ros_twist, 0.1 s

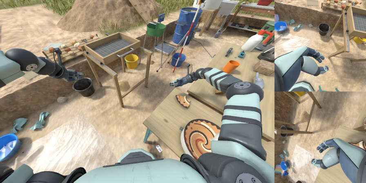R 592 -324 961, -1 96 -26, 37 -24 -90, 31, tips 12 18 104, 20 61 105, 5 62 105, -9 34 55. L 586 292 1109, 46 -64 -61, -26 -76 60, 22, tips 12 -22 104, 20 -56 105, 5 -56 105, -9 -34 55. Base. Head -6 52. Camera 130 -8 1491, 61 -6 -79, -10 -99 0

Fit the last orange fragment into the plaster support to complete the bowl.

right_twist: {linear: {x: -0.122, y: -0.022, z: -0.039}, angular: {x: -0.76, y: -0.13, z: 1.23}}
right_gripper: {position: 0.032}
right_thumb: {thumb_x: 0.000, thumb_y: 0.000, thumb_z: 0.000}
right_index: {index_x: 0.000, index_y: 0.000, index_z: 0.000}
right_middle: {middle_x: 0.000, middle_y: 0.000, middle_z: 0.000}
right_ring: {ring_x: 0.000, ring_y: 0.000, ring_z: 0.000}
left_twist: {linear: {x: 0.001, y: 0.004, z: -0.001}, angular: {x: 0.00, y: 0.00, z: 0.00}}
left_gripper: {position: 0.022}
left_thumb: {thumb_x: 0.000, thumb_y: 0.000, thumb_z: 0.000}
left_index: {index_x: 0.000, index_y: 0.000, index_z: 0.000}
left_middle: {middle_x: 0.000, middle_y: 0.000, middle_z: 0.000}
left_ring: {ring_x: 0.000, ring_y: 0.000, ring_z: 0.000}
cmd_vel: {linear: {x: 0.000, y: 0.000}, angular: {z: 0.00}}
head: {pan: 0.00, tilt: 0.00}
